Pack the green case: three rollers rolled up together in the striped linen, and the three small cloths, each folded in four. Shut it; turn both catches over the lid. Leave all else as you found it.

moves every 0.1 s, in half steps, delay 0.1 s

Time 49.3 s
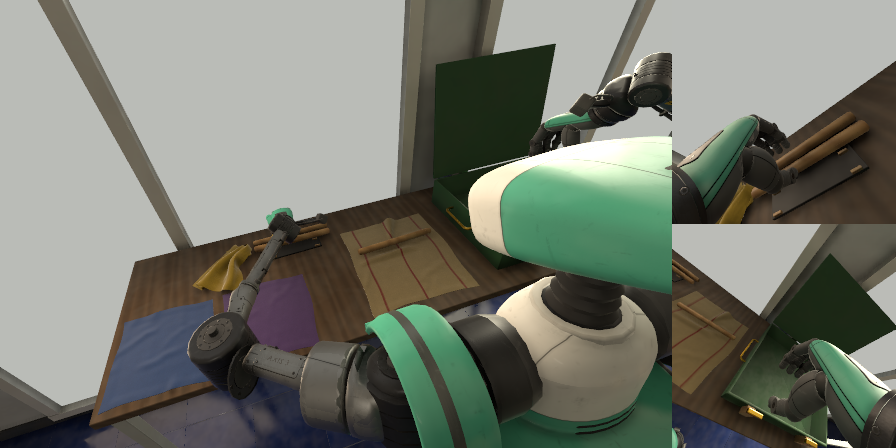C539 R608592407500600500469500595045t515517624i521577625m504577625r488577622l472580610e684591360 L448656437489594532529534410031t515476625i521430625m504430625r487429622l472427609e447616315

L499528506493498496500
L497536510490500497500
L497532510492500498500
L499528506492500498500
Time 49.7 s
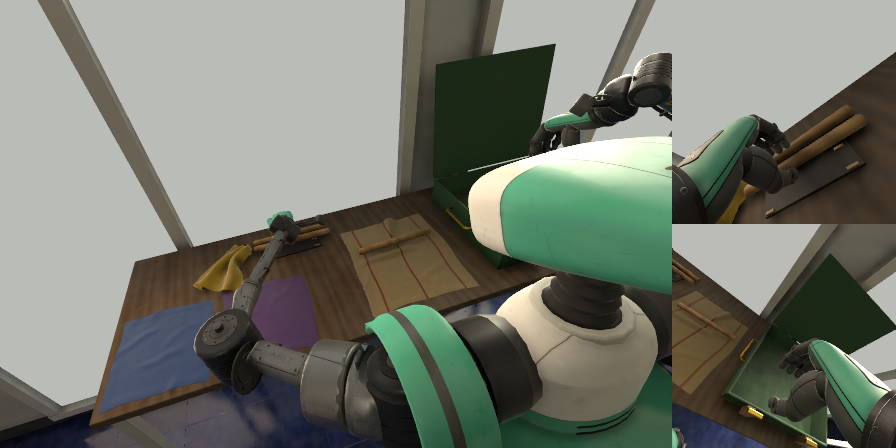C539 R608592407500600500469500595045t515517624i521577625m504577625r488577622l472580610e684591360 L448662438491596527530529409031t515476625i521430625m504430625r487429622l472427609e449617318

L498522503494500499500
L499512502
hold
hold
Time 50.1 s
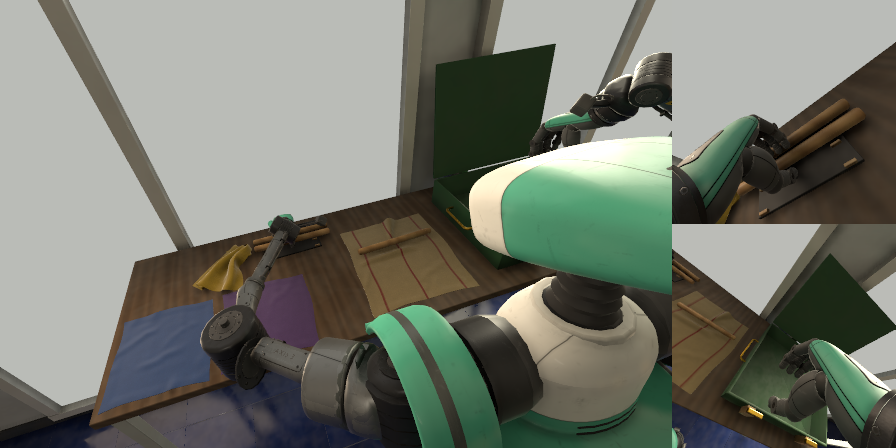C539 R608592407500600500469500595045t515517624i521577625m504577625r488577622l472580610e684591360 L448665439492597525530526408030t515476625i521430625m504431625r487429622l472427609e450618320

hold
Lt500493500i500505500m500505500r500505500l500505500
hold
Li500505500m500505500r500505500l501505500
Lt500495500i500505500m500505500r500505500l501505500
